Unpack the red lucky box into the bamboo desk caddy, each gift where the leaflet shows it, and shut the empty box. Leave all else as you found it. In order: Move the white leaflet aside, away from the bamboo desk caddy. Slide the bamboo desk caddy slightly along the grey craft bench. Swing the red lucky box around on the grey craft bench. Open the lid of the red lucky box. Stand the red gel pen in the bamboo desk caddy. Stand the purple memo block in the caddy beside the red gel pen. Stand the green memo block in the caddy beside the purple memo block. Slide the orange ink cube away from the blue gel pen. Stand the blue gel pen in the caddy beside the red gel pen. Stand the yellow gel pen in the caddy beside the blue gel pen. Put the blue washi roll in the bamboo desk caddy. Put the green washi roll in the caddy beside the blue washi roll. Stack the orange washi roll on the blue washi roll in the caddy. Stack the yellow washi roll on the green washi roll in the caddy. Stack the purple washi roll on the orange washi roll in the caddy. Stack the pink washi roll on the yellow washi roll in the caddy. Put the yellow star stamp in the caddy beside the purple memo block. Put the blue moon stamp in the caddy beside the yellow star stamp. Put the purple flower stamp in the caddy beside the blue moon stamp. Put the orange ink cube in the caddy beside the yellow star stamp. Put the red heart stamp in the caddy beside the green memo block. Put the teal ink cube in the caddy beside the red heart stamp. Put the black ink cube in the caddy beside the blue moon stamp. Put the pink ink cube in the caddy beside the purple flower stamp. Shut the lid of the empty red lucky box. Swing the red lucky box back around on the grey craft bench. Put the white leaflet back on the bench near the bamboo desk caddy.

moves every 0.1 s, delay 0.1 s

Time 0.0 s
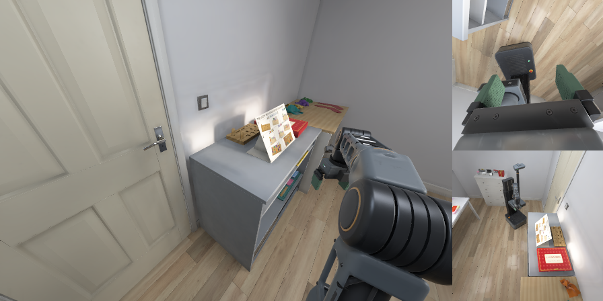C532 R593604353500600500600500500094e551546280

hold
R500499500
R500495500e500495500
R500489500e500489500
R500485500e500484500
R500481500e500481500
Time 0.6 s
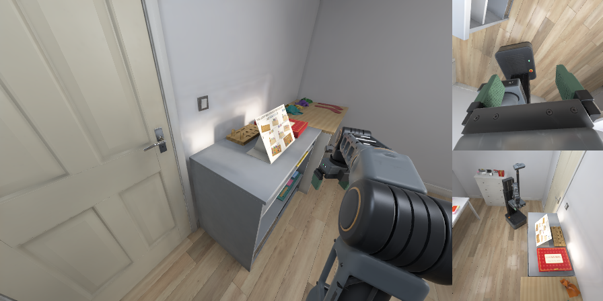C532 R593604353500600500600500500094e551546280

R500477500e500479500
R500473500e500479500
R500476500e500479500
R500479500e500479500
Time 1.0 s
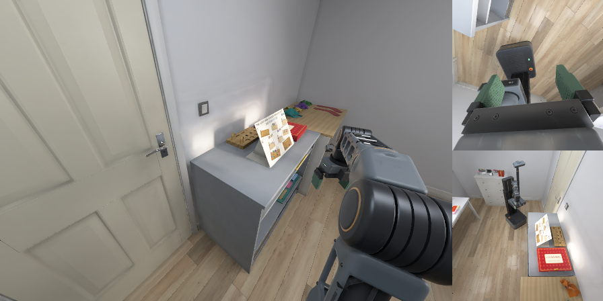C532 R593602353500600500600500500094e551545280

R500480500e500479500
R500479500e500479500
R500479500e500479500
R500480500e500479500
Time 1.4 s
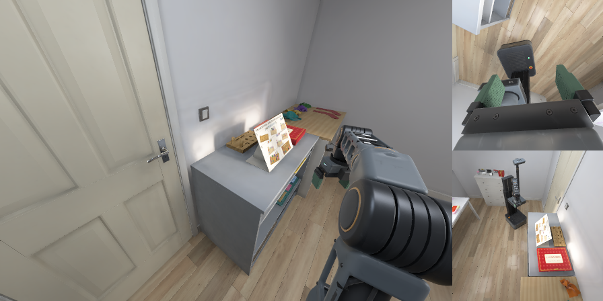C532 R593602353500600500600500500094e551546280

R500479500e500479500
R500480500e500479500
R500479500e500479500
R500478500e500479500
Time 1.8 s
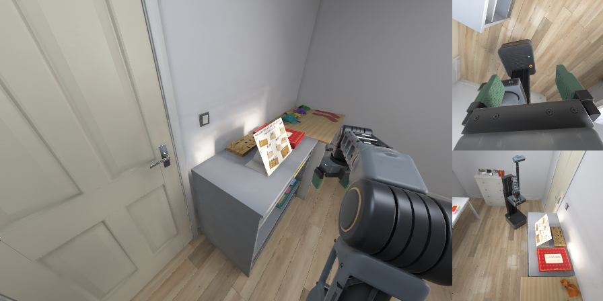C532 R593602353500600500600500500094e551546280

R500479500e500479500
R500480500e500479500
R500479500e500479500
R500479500e500479500
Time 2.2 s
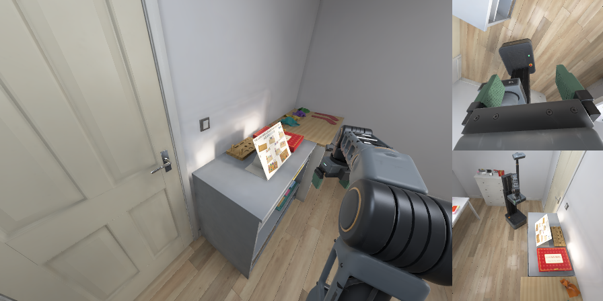C532 R593602353500600500600500500094e551545280

R500479500e500479500
R500480500e500479500
R500480500e500479500
R500480500e500479500
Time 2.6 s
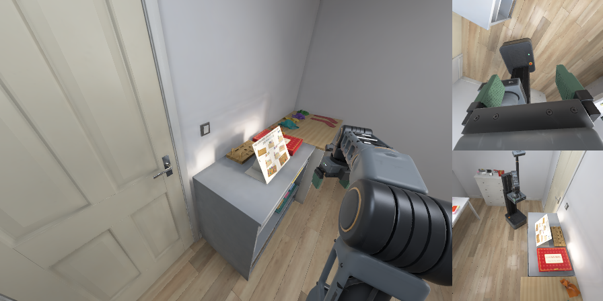C532 R593603353500600500600500500094e551545280

R500480500e500479500
R500484500e500479501
R500488500e500483501
R500493500e500491500
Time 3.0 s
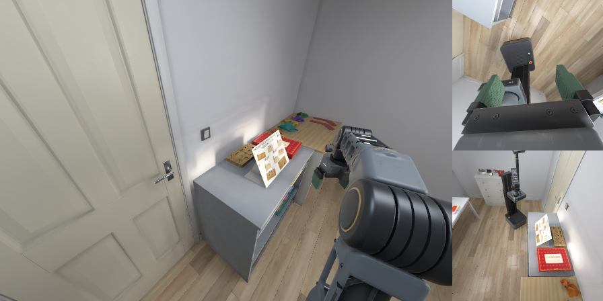C532 R593603353500600500600500500094e551546280

hold
hold
hold
B501500496
B502500487
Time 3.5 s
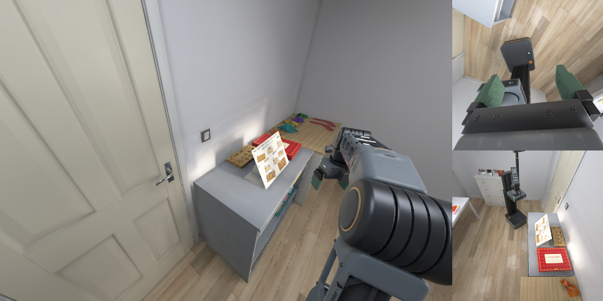C532 R593604353500600500600500500094e551546280

B503500476
R501500500 B504500465
B505500456
R501500500 B506500448
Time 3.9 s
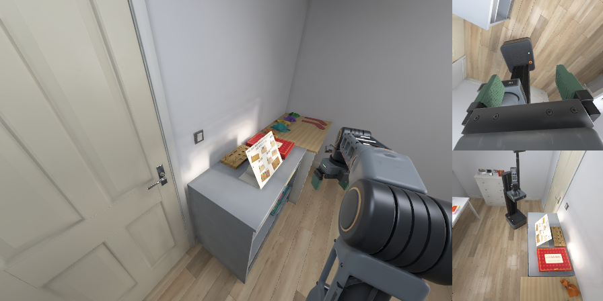C532 R593604353500600500600500500094e551546280

B507500441
B508499434
B509499429
R501500500 B510499425
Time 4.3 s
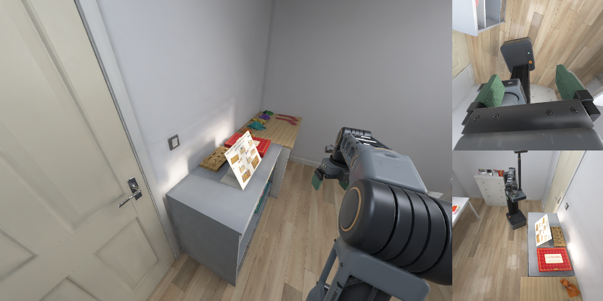C532 R593604353500600500600500500094e551546280

B510499422
B510499419
B510499418
B511499419
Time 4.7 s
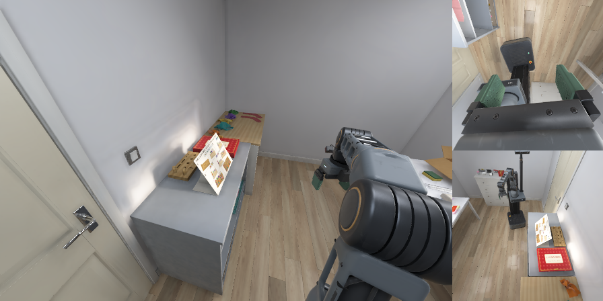C532 R593604353500600500600500500094e551546280

B510499421
B510499425
B509499429
B508499436
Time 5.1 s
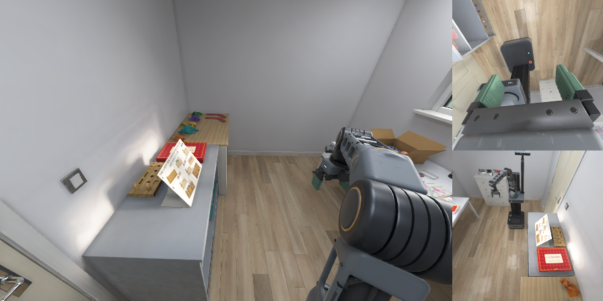C532 R593604353499600500600501500094e552546280

B507499442
B506500450
R499500500 B505500458
B504500468
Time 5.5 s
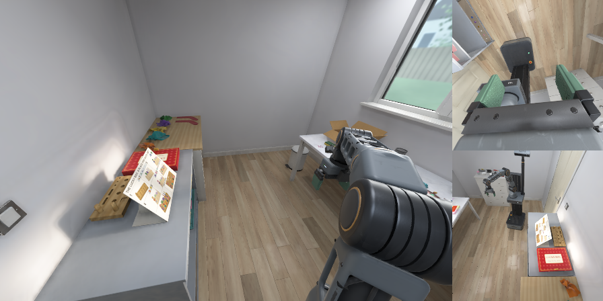C532 R593604353499600500600501500094e552546280

B503500477
B502500488
R499500501 B502500496
B505500500
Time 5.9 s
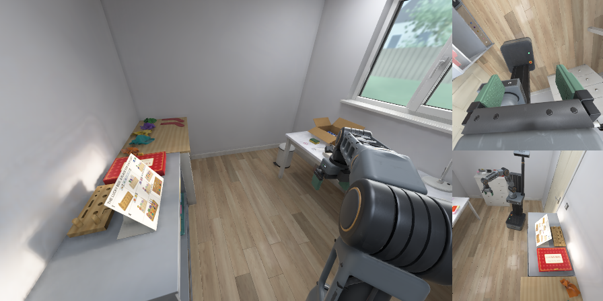C532 R593604353499600500600501500094e551546280

B512500501
R500500501 B520500501
B526500502
B533500502
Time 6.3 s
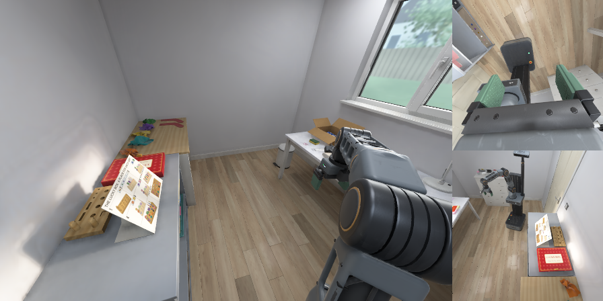C532 R593604354500600500600500500094e551546280

B539500502
B545500502
B550500502
B556500502
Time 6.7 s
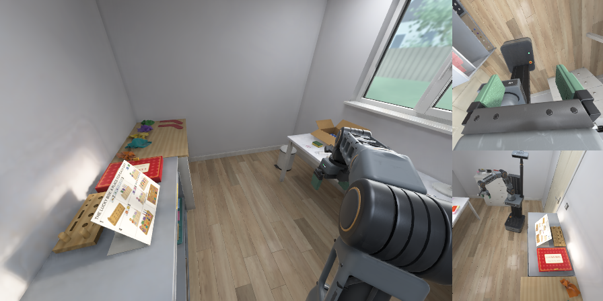C532 R593604353500600500600500500094e551546280

B560500502
B564500501
B567500501
B569500501
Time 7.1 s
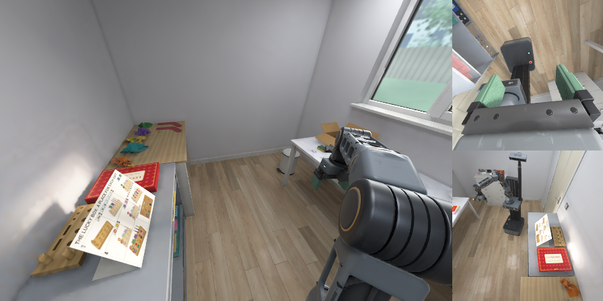C532 R593604354500600500600500500094e551546284

B571500502
B573500502
B574500502
B574500502
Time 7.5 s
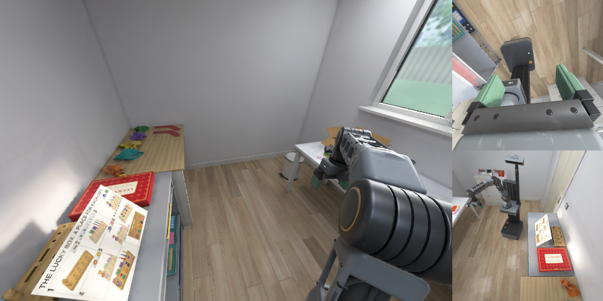C532 R593604353500600500600500500094e551546280

B573500502
B571500502
B569500502
B566500501
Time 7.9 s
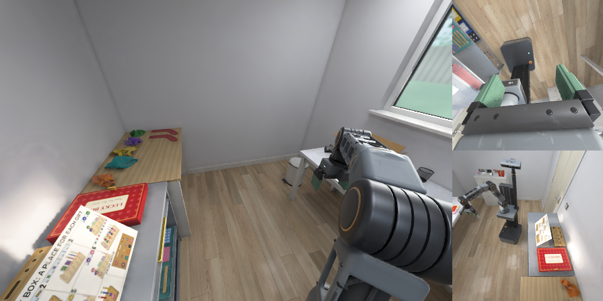C532 R593604353500600500600500500094e551546284

B563500501
B558500501
B554500501
B549500501
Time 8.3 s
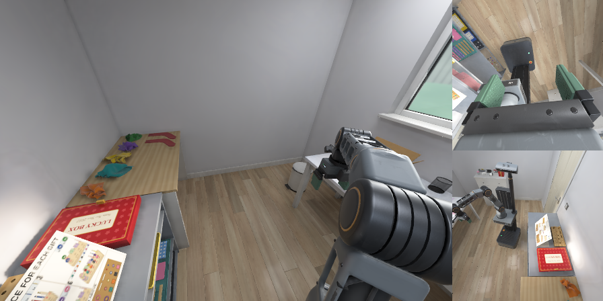C532 R593604353500600500600500500094e551546280

B544500501
B538500501
B531500501
B524500501
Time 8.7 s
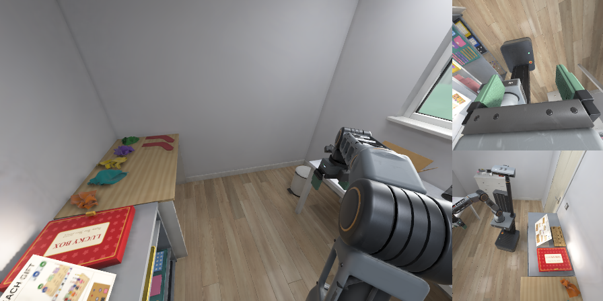C532 R593604353500600500600500500094e551546281

B518500500
B511500500
hold
hold
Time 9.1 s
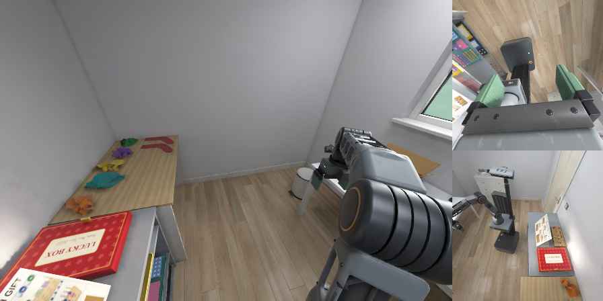C532 R593604353500600499600500500094e551546280

hold
hold
hold
hold
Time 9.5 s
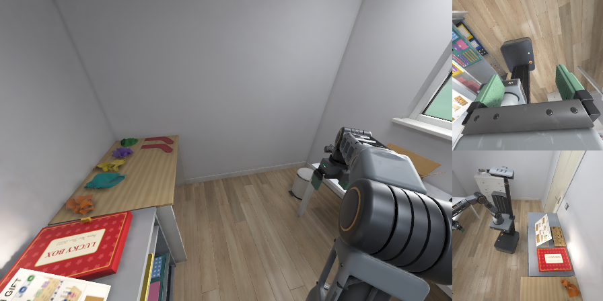C532 R593604353500600500600500500094e551546280

B500500501
B501500504
B503500509
B505500516
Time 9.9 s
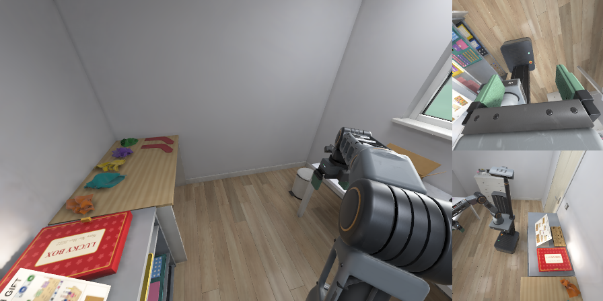C532 R593604353500600500600500500094e551546280

B507500523
B509500529
B511500535
R499500501 B513500541
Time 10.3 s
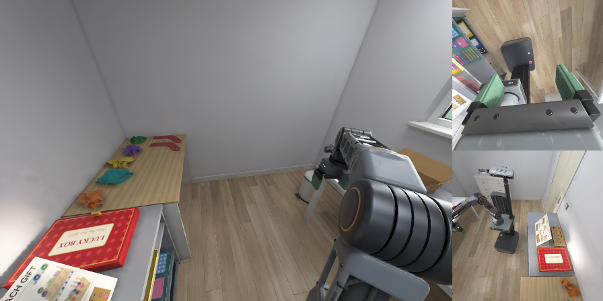C532 R593604353499600500600501500094e551546280

B514501546
B516501551
B517501555
B519501560
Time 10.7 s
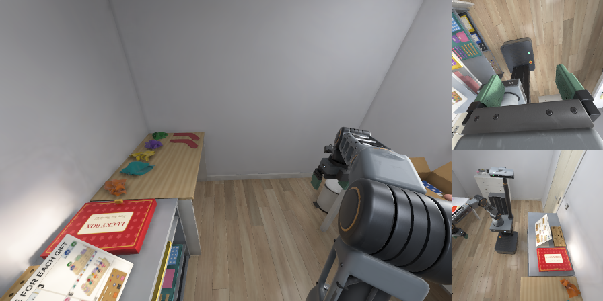C532 R592604354500600500600500500094e551546280

B521501565
R499500500 B522502569
B523502573
B524502576
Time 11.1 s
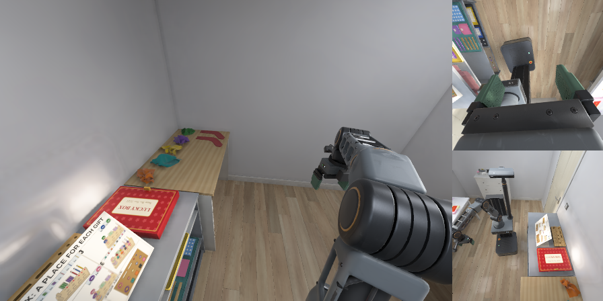C532 R592604354499600500600501500094e550546281

B525502578
B526502581
B526502583
B527502584
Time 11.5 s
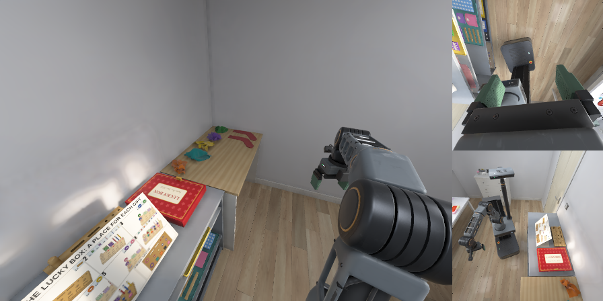C532 R592604354500600500600500500094e551546280

B527503585
B527503586
B527503585
B527503583
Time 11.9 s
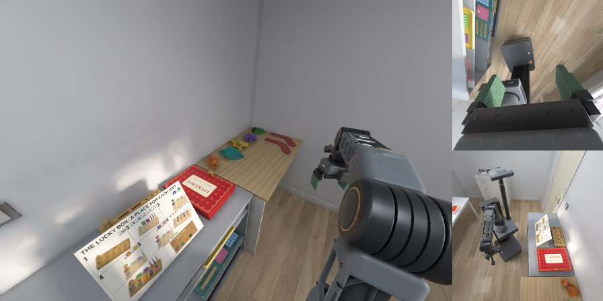C532 R592604354500600500600500500094e550546282

B527503583
B527503582
B526502581
B525502579
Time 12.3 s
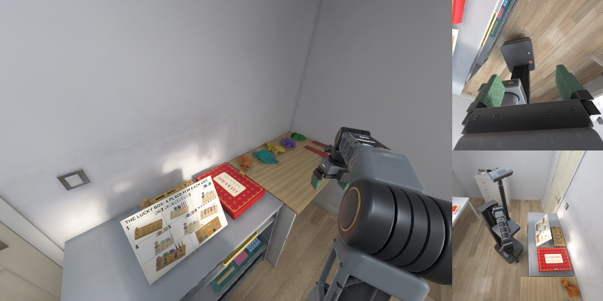C532 R592604354500600500600500500094e551546280

B525502577
B524502575
B523502571
B521502568
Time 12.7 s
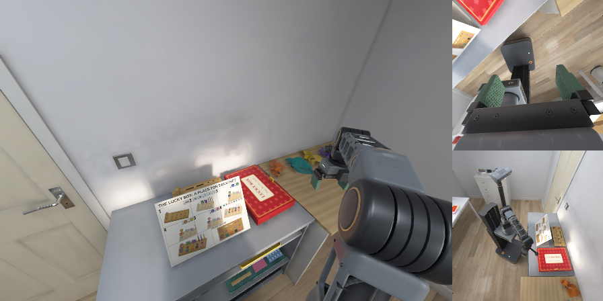C532 R592604353500600500600500500094e551546280

B520502563
B519502559
B517502554
B515502549
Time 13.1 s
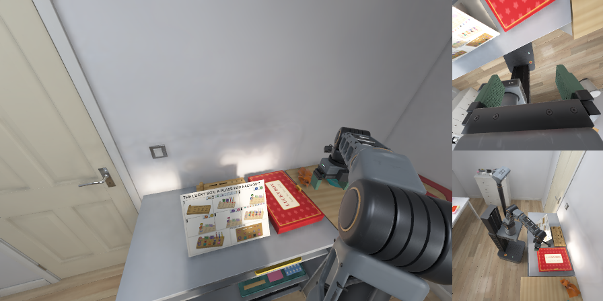C532 R592604354500600500600500500094e551546280

B514502544
B512502539
R501500500 B510501532
B508501527
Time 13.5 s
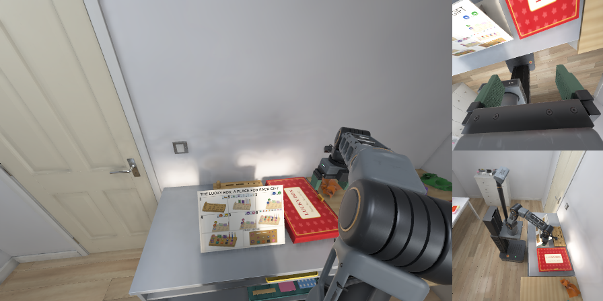C532 R592604353500600500600500500094e551546280

B507501522
B505501517
B503501510
R501500499
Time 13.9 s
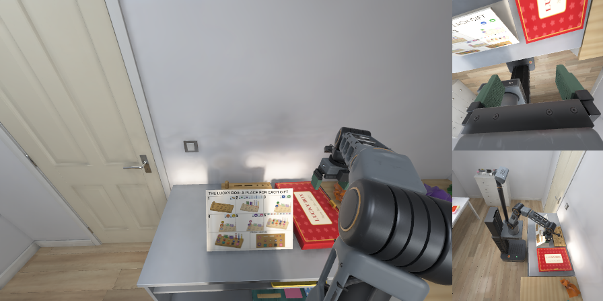C532 R592604353500600500600500500094e551546280

hold
hold
R493502505499495501500 B500500500
R484505510498490502500
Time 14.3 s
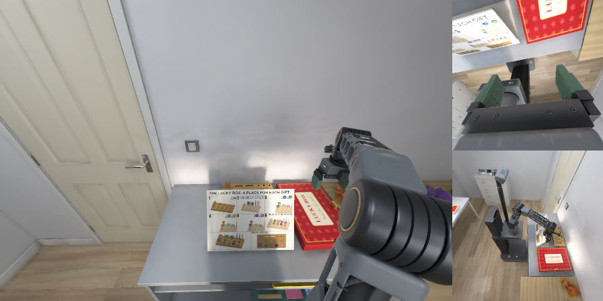C532 R593604353500600500600500500094e551546280

R474508515497484503500
R468511518496479504460
R463513521496476504460
R460513523496474504460
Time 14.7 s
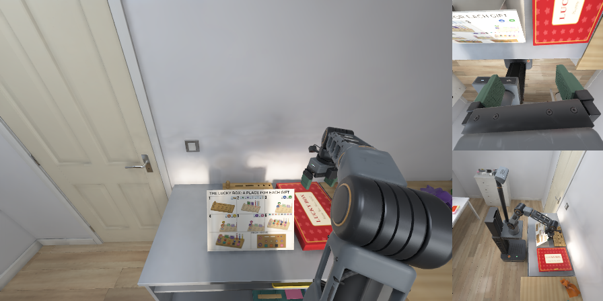C532 R581608360495600494596506526094e550548287

R458513522497474504500
R458514522498474505460
R459515523498474505461
R459515523498473504500
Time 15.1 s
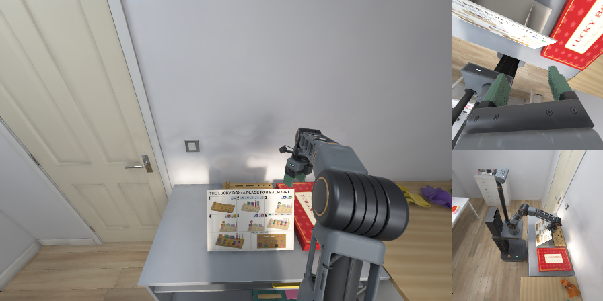C532 R563614370493599487578514561062e547552296

R459515522497474504500
R461513521495474505500
R464512518493475505500
R467511515491476505500
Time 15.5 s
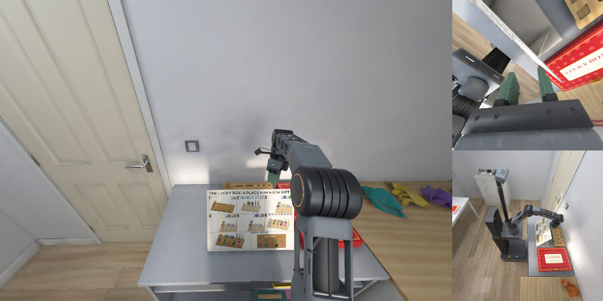C532 R547619378493598480552521583036e543558305

R469510511489477505500
R471511507488477505500
R474514502487479505500
R478516498488483504500
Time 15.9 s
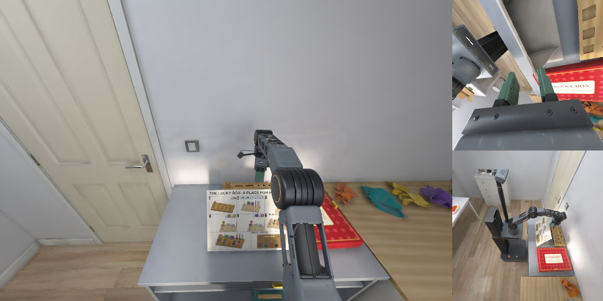C532 R532625383498592460514540591036e536572320

R486517495492489503500
R493515493496494502500
R498509495498497501500
R499503498
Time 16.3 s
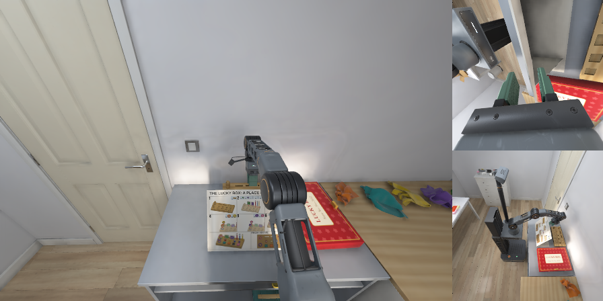C532 R527631381501587450499550587036e534575322

hold
hold
R500507496500501500493
R500516492
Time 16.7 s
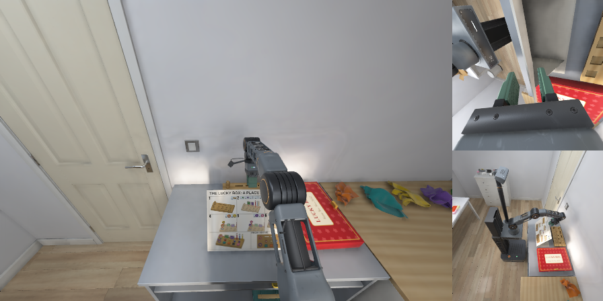C532 R527632380501587450498550587036e534575322

R500520489
R500519489
R500515491500500500493
R500511494
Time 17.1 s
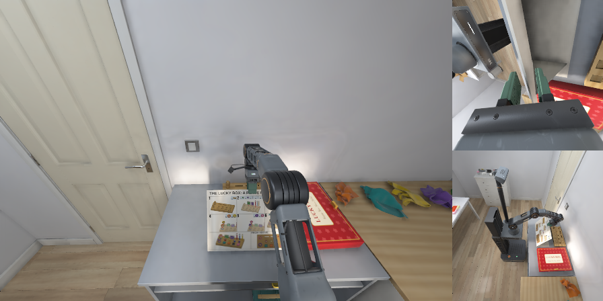C532 R527640376501586450499550586025e534572320

R500506497500500500496
hold
hold
R501500500500500500493
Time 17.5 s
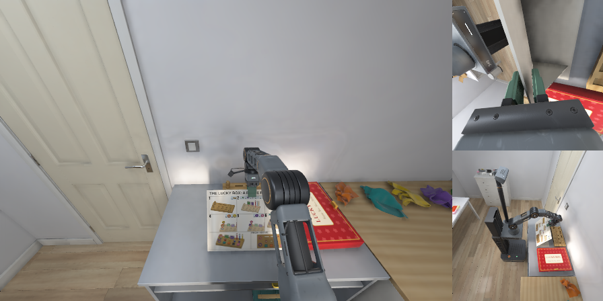C532 R527642375501587450499550587018e534572320

hold
R500500500500500500496
hold
R500500500500500500497
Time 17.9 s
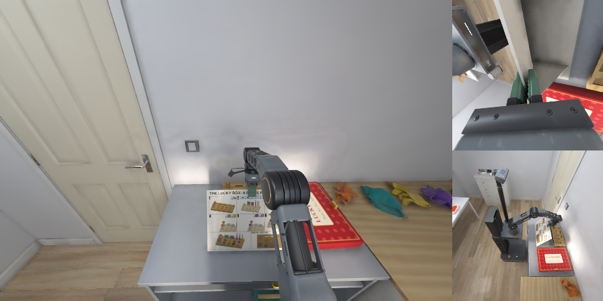C532 R527642375501587450499550587005e534572320

hold
hold
R500500500501500500500
hold
R500500500500500500504
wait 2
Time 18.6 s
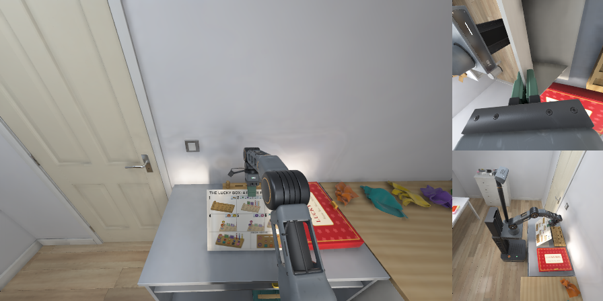C532 R527642375501586450499550586003e534572320

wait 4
R500497501
R500493502
R500490502
R500491502
R500494501
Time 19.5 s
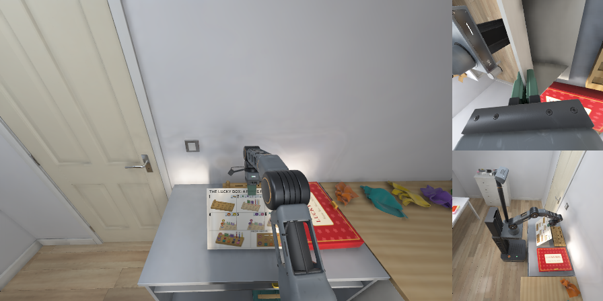C532 R527640376501587450499550587003e534572319

R500497500
hold
hold
R489498496
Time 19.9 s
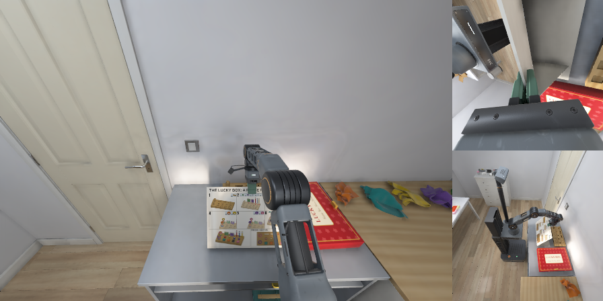C532 R527639376501587450499550587003e534572319

R477497491
R464496485
R457496482
R454497481
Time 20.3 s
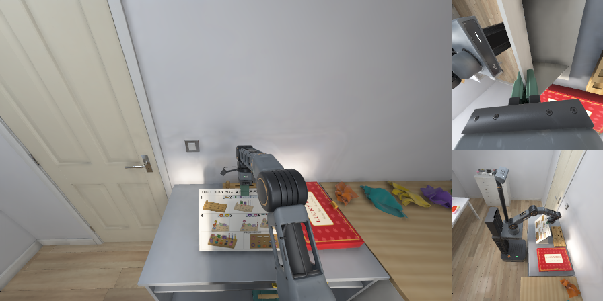C532 R515638371501587450499550587003e530569317

R454497481
R453497481
R453499481
R453500481
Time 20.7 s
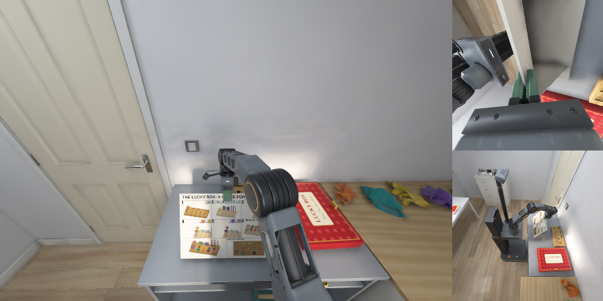C532 R495637363501587450499550587003e522566312

R453500481
R453501481
R454503481
R460505484
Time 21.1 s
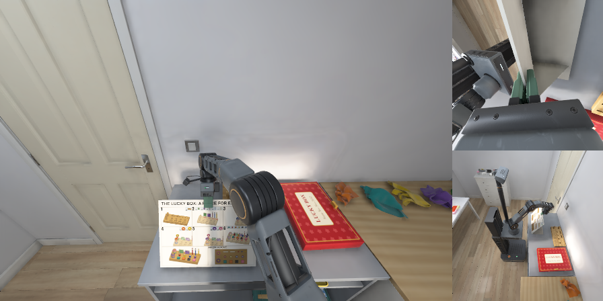C532 R475638354501587450499550587003e513566309

R469507487
R480508491
R489509495500500501519
R496506498
